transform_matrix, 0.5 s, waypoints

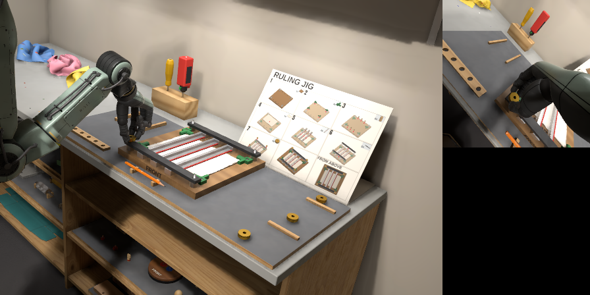R 460 23 840, -2 0 -100, 96 29 -2, 22, tips 19 36 148, 30 77 149, 8 77 150, -13 48 76. Base. Camera -349 -937 1406, 72 55 -42, 65 -75 12
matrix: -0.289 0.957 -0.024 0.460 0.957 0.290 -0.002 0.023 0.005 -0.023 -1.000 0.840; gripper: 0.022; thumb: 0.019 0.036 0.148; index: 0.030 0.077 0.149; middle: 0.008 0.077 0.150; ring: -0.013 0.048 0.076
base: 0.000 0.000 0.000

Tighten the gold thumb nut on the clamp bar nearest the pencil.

matrix: 0.383 0.924 -0.018 0.461 0.924 -0.383 0.010 0.024 0.002 -0.020 -1.000 0.841; gripper: 0.006; thumb: 0.021 0.047 0.145; index: 0.030 0.072 0.149; middle: 0.008 0.070 0.148; ring: -0.013 0.049 0.071
